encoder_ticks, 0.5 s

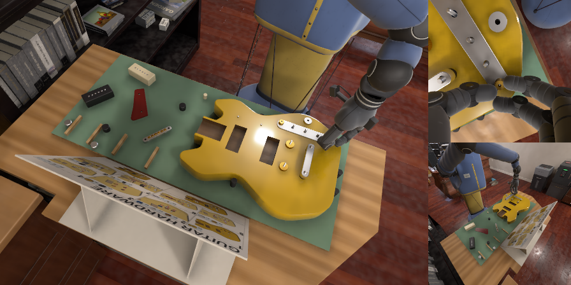R joints 120 -11 -107 95 -65 27 39, 591 319 61, 0 -1 -100, -93 36 -1, 0, tips 0 -15 159, 15 14 161, -15 2 155. Torso joints 550. Base. Camera 1154 244 716, -47 -24 -85, -56 82 8
3412,1924,831,3129,1309,2354,2489,0,0,-15,159,15,14,161,-15,2,155,550,0,0,2048

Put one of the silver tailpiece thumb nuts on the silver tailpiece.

3414,1924,833,3129,1308,2355,2490,21,0,-23,159,15,22,161,-15,18,158,550,0,0,2048
